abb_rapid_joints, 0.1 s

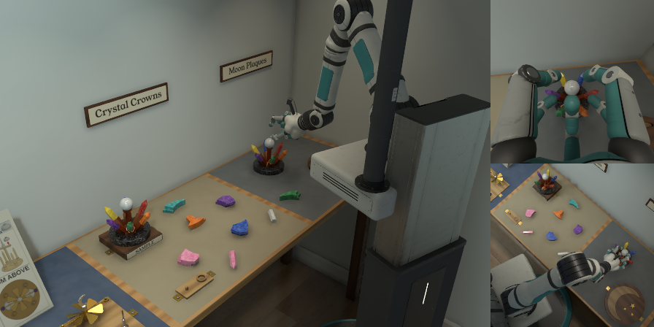R joints 7 40 128 -21 -48 149, 649 -10 994, 84 15 -51, -30 -66 -69, 49, tips 0 -41 147, 38 -12 147, 22 29 147, 12 -17 103, -35 -11 147. Torso joints 798. Camera -797 1010 1776, 76 -45 -47, -51 -86 1
MoveAbsJ [7.4,39.8,128.0,-20.5,-47.6,148.7], vmax, fine, tool0;
g_MoveTo 49.2;
Set_thumb [0.0,-40.9,146.6];
Set_index [38.5,-12.4,146.7];
Set_middle [21.6,29.5,147.1];
Set_ring [11.7,-16.7,103.2];
Set_little [-34.5,-11.2,147.1];
Set_torso [798.0];

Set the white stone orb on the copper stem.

MoveAbsJ [8.4,34.4,132.4,-22.1,-46.7,149.6], vmax, fine, tool0;
g_MoveTo 49.1;
Set_thumb [0.0,-40.6,147.1];
Set_index [38.9,-12.6,146.9];
Set_middle [21.7,29.1,147.7];
Set_ring [12.0,-16.9,103.8];
Set_little [-34.7,-10.9,147.2];
